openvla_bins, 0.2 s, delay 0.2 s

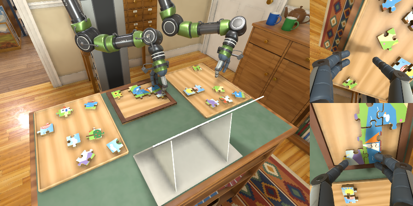R 20 -82 878, -2 73 68, -46 -61 64, 61, tips 0 -40 146, 12 39 147, -12 39 147. L 355 -170 961, -2 74 68, -64 51 -57, 53, tips 0 35 145, 12 -35 147, -12 -35 147. Base. Camera 585, 2 -74 -68

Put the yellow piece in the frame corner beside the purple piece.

164 129 132 128 129 130 125 128 128 128 128 128 128 128 128 128 128 128 128 128 128 128 107 128 128 128 128 128 128 128 128 128 128 128 128
